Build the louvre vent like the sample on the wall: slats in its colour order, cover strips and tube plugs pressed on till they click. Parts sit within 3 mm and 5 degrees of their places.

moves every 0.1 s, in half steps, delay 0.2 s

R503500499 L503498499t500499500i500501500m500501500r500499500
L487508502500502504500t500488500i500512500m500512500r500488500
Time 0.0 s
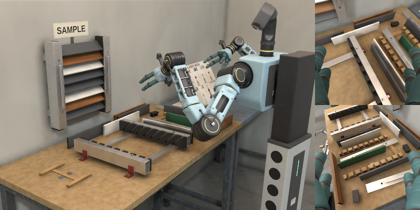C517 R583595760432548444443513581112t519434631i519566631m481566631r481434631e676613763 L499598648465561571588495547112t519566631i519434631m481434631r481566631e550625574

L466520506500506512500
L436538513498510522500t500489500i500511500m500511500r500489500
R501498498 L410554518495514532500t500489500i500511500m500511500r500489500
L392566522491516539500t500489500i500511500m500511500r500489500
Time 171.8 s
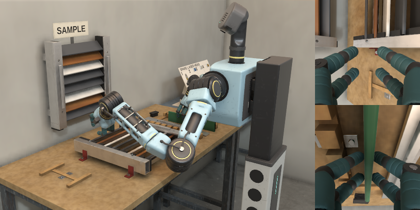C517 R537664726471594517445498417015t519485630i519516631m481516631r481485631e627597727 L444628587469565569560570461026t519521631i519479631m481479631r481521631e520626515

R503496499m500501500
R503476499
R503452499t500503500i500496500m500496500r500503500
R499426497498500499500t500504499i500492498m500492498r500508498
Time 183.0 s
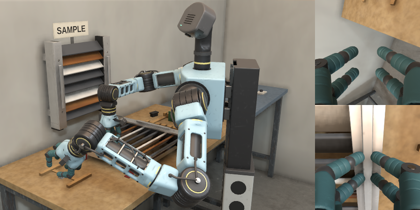C517 R451651596500600500444500417007t519489630i519512631m481512631r481489631e488600663 L425628499444565551571570488026t519521631i519479631m481479631r481521631e524626464

R502522501
R502528501
hold
R502524501
R501514503
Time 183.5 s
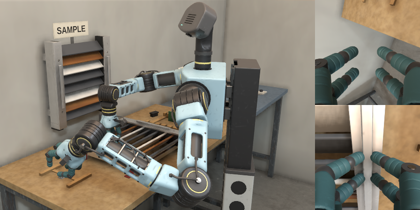C517 R451652596500600500444500417007t519488630i519512630m481512630r481488630e488600663 L426628499444565551570570488026t519521631i519479631m481479631r481521631e524626464

R501504503t500524486i500465476m500465476
R501502503
hold
hold
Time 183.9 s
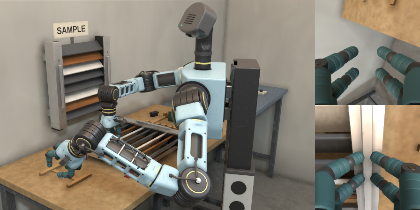C517 R451652596500600500444500417007t519488630i519512630m481512630r481488630e488600663 L425628499444565551571570488026t519521631i519479631m481479631r481521631e524626464

hold
R502498501
R502494501
hold
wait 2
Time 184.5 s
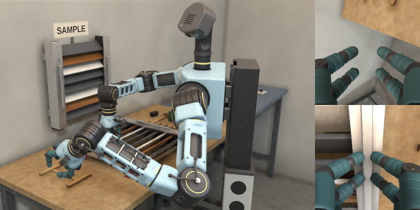C517 R451652596500600500444500417007t519488630i519512630m481512630r481488630e488600663 L425628499444565551571570488026t519521631i519479631m481479631r481521631e524626464

Rt500513494i500481490m500480490r500519490
Rt500499500i500499500m500499500r500499500
Rt500498500i500502500m500502500r500498500
Rt500496500i500504500m500504500r500496500
Rt500493500i500508500m500508500r500493500
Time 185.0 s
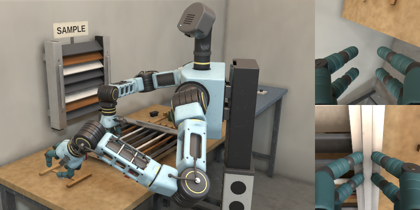C517 R451651596500600500444500417011t519486631i519513631m481513631r481486631e488600663 L425628499444565551571570488026t519521631i519479631m481479631r481521631e524626464

Rt500492500i500508500m500508500r500492500
Rt500495500i500506500m500506500r500494500
Rr500497500
R503486502
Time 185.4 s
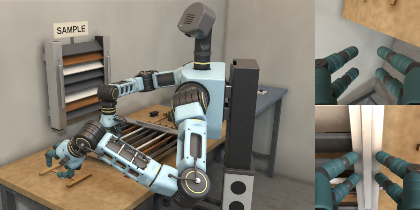C517 R451651596500600500444500417026t519478631i519521631m481521631r481479631e488600663 L425628499444565551571570488026t519521631i519479631m481479631r481521631e524626464

R503460502e494474499
R505432515500504500500t500492500i500508500m500508500r500492500
R510414534499510497500
R518424567496520495500
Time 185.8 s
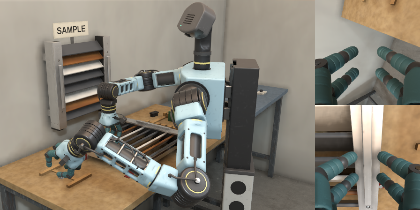C517 R451646597500600500443500418030t519477631i519523631m481523631r481477631e488597664 L425628499444565551571570488026t519521631i519479631m481479631r481521631e524626464

R528450601492532493500
R535478628492540490500
R540494645490546489500
R543502651490548489500
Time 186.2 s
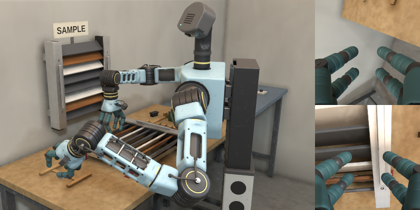C517 R455637609503600497432499426043t519470631i519530631m481530631r481470631e494594675 L425628499444565551571570488026t519521631i519479631m481479631r481521631e524626464

R543506651493548489500
R543508651494548490500
R544508652494548490500
R544508652496550491500
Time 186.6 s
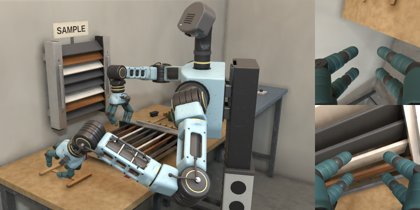C517 R461637632506599490416500446043t519470631i519530631m481530631r481470631e511595691 L425628500444565551570570488026t519521631i519479631m481479631r481521631e524626465

R543508651496550491500
R544510649498548492500
R544510649500548493500
R544510649501546494500
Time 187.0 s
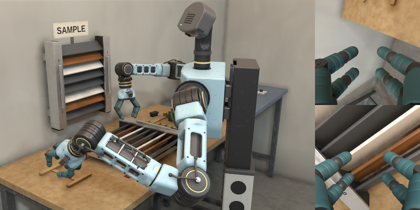C517 R468639656508599485405503470043t519470631i519530631m481530631r481470631e530592700 L425628500444565551570570488026t519521631i519479631m481479631r481521631e524626464

R542510648501546494500
R543512647503546495500
R543512647504546493500
R543512647506546494500
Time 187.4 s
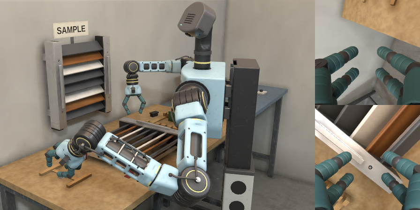C517 R474640679507598483400506495043t519470631i519530631m481530631r481470631e545587703 L425628500444565551570570488026t519521631i519479631m481479631r481521631e524626464

R543512647508546495500
R543514647508544498500
R543514647510544499500
R543516647510544499500
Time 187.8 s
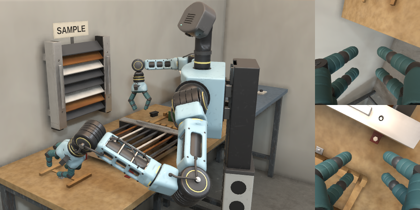C517 R481643702506598484402509520043t519470631i519530631m481530631r481470631e554584703 L425628500444565551570570488026t519521631i519479631m481479631r481521631e524626464

R543516647513542498500
R541516646513542498500
R541518646514540499500
R542518644516540500500
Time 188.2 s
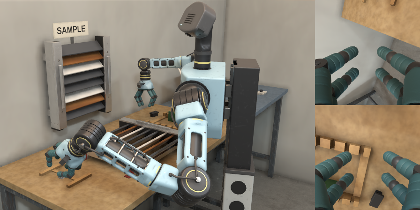C517 R487645725503599487410508543043t519470631i519530631m481530631r481470631e556583703 L425628500444565551570570488026t519521631i519479631m481479631r481521631e524626464

R542520644518540501500
R539518633518536501500
R532516614515532502500
R524512584512524500500
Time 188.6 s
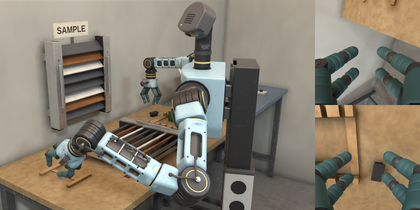C517 R494648748500600494421504562043t519470631i519530631m481530631r481470631e552585703 L425628500444565551570570488026t519521631i519479631m481479631r481521631e524626464

hold
R507504520
hold
hold
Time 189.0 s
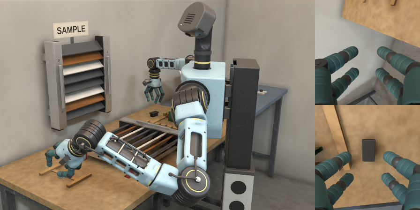C517 R497650759500600499428501570043t519470631i519530631m481530631r481470631e548588703 L425628500444565551571570488026t519521631i519479631m481479631r481521631e524626464

hold
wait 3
R499496497
hold
hold
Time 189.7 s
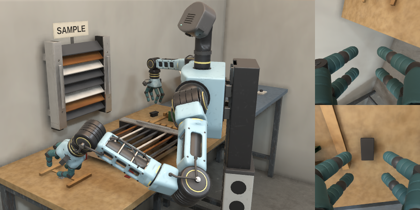C517 R497650759500600499428501570043t519470631i519530631m481530631r481470631e548588703 L425628500444565551571570488026t519521631i519479631m481479631r481521631e524626464

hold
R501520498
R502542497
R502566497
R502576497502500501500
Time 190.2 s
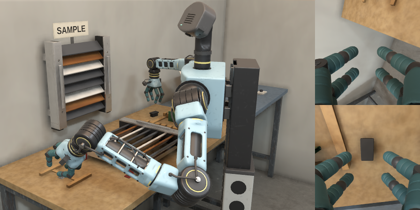C517 R496651759500600499428501570043t519470631i519530631m481530631r481470631e547588703 L425628500444565551571570488026t519521631i519479631m481479631r481521631e524626464

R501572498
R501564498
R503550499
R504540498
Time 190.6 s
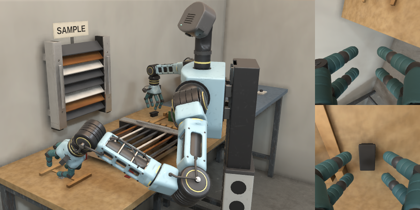C517 R496662759500600500428500570043t519470631i519530631m481530631r481470631e546592703 L425628500444565551571570488026t519521631i519479631m481479631r481521631e524626464

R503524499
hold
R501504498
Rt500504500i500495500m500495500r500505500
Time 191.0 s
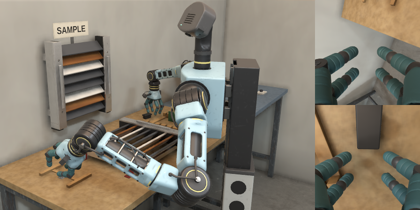C517 R496669759500600500428500570043t519470631i519530631m481530631r481470631e544594703 L425628500444565551571570488026t519521631i519479631m481479631r481521631e524626464

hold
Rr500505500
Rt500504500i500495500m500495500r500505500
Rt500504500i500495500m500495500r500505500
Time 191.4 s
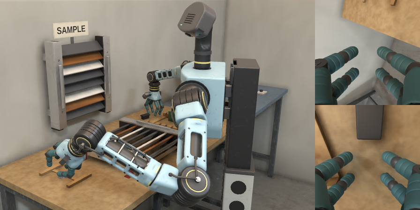C517 R496669759500600500428500570036t519473631i519526631m481526631r481474631e544594703 L425628500444565551571570488026t519521631i519479631m481479631r481521631e524626464

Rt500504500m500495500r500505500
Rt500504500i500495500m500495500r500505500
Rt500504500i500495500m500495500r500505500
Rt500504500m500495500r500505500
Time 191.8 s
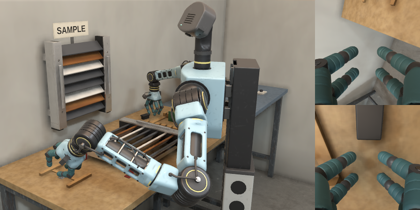C517 R496669759500600500428500570027t519478631i519521631m481521631r481479631e544594703 L425628500444565551571570488026t519521631i519479631m481479631r481521631e524626464

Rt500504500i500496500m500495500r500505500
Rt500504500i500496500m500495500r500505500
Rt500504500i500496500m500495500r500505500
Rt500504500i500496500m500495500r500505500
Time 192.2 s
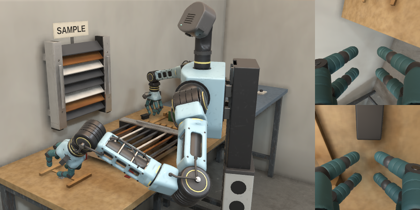C517 R496669759500600500428500570018t519483631i519516631m481515631r481484631e544594703 L425628500444565551571570488026t519521631i519479631m481479631r481521631e524626464

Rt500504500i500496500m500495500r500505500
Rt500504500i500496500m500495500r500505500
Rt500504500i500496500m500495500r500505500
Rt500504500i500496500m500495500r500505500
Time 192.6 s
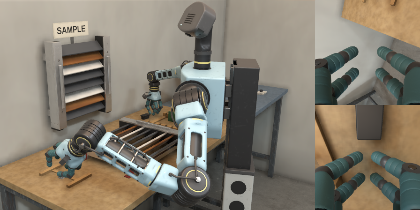C517 R496669759500600500428500570008t519488631i519512631m481510631r481490631e544594703 L425628500444565551571570488026t519521631i519479631m481479631r481521631e524626464

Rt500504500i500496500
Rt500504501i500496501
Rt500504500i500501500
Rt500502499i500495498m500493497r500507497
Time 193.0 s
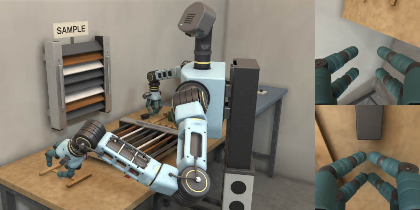C517 R496669759500600500428500570000t519492631i519508631m481507632r481493632e544594703 L425628500444565551571570488026t519521631i519479631m481479631r481521631e524626464

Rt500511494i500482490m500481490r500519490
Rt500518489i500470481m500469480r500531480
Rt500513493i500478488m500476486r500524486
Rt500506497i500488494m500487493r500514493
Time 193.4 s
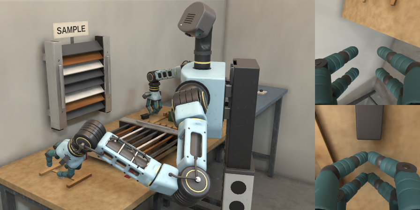C517 R496669759500600500428500570000t519495630i519505630m481505631r481495631e544594703 L425628500444565551571570488026t519521631i519479631m481479631r481521631e524626464

R501494498t500499500i500497499m500495498r500505498
R501470498m500496498r500504498
R501440498i500498499
R501408498t500495500i500504500m500503499r500497499
R496392491t500484501i500517501m500516500r500484500
R470404468500502500500t500477501i500524501m500525500r500475500
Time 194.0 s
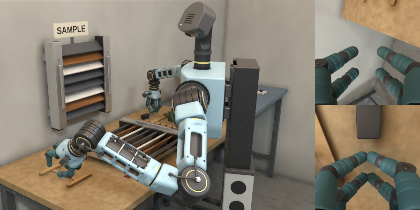C517 R496664759500600500428500570000t519493630i519506631m481506631r481494632e546591703 L425628500444565551571570488026t519521631i519479631m481479631r481521631e524626464

R443430443t500481500i500522500
R430460430498504499500i500513499
R433482432498504499500
R453494453t500499500
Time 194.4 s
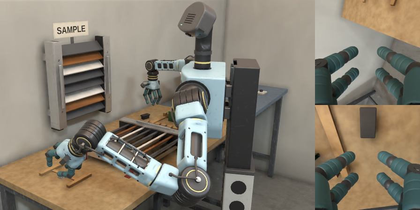C517 R491650754500600500429499570041t519471631i519528632m481528632r481472632e548588703 L425628500444565551570570488026t519521631i519479631m481479631r481521631e524626464

Rm500500499r500500499
Rt500501500
R500498496m500499500r500501500
Ri500499500r500501500
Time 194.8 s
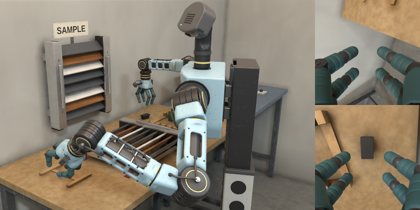C517 R483649747500600500430500571046t519469631i519531631m481531631r481469631e546589703 L425628500444565551571570488026t519521631i519479631m481479631r481521631e524626464

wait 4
R504500500
hold
hold
hold
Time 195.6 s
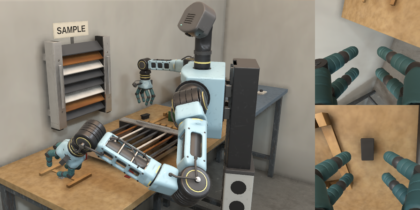C517 R483649747500600500430500571045t519469631i519530631m481530631r481470631e546589703 L425628500444565551571570488026t519521631i519479631m481479631r481521631e524626464

R501498498
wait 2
R501520498
R501542498
R503566499
R503576499502500501500
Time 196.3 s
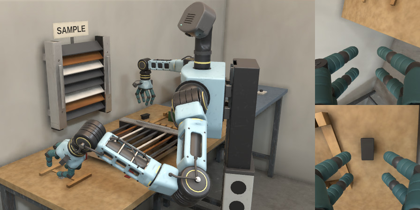C517 R483650747500600500430500571045t519469631i519530631m481530631r481470631e546589703 L425628500444565551571570488026t519521631i519479631m481479631r481521631e524626464

R501574498
R502566497
R504552498
R503540499
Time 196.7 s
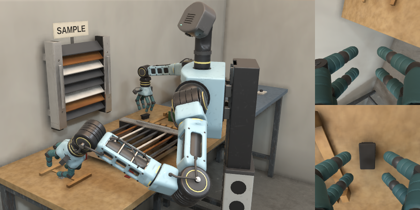C517 R483662747500600500430500571045t519470631i519530631m481530631r481470631e544592703 L425628500444565551571570488026t519521631i519479631m481479631r481521631e524626464

R503526499
hold
hold
Rt500505500i500495500m500495500r500505500
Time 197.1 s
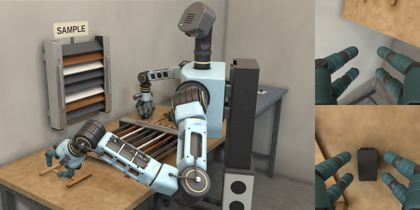C517 R484669747500600500430500571045t519470631i519530631m481530631r481470631e543594702 L425628500444565551571570488026t519521631i519479631m481479631r481521631e524626464

hold
Rm500495500r500505500
Rt500505500i500495500m500495500r500505500
Rt500505500i500495500m500494500r500505500
